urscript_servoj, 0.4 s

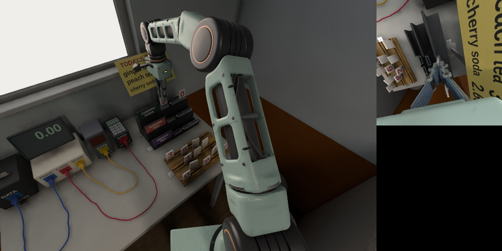R joints -5 49 25 62 -20 72 -94, 629 186 164, 0 -1 -100, 84 53 0, 4. Torso joints 342. Base. Head -5 48. Camera -2 128 665, 67 -6 -74, -9 -100 0
servoj([-0.0808, 0.8524, 0.4375, 1.0904, -0.3491, 1.2649, -1.6469])
rq_move(247)
set_torso([0.342])
set_base([0.000, 0.000, 0.0000])
set_head([-0.0904, 0.8389])

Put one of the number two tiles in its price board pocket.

servoj([-0.0797, 0.8600, 0.4343, 1.1104, -0.3525, 1.2361, -1.6420])
rq_move(255)
set_base([0.000, 0.000, -0.0001])
